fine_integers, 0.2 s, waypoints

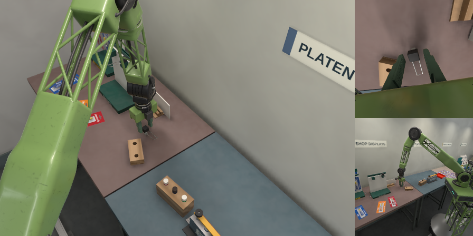R 762 -189 855, 0 0 -100, 69 -73 0, 45. Base. Camera -131 -332 1844, 70 0 -72, 2 -100 1
76212,-18892,85542,-29189,-11605,47,4461,0,0,0

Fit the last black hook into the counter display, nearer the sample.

76211,-18892,84543,-29193,-11606,39,4461,-12,-4,1
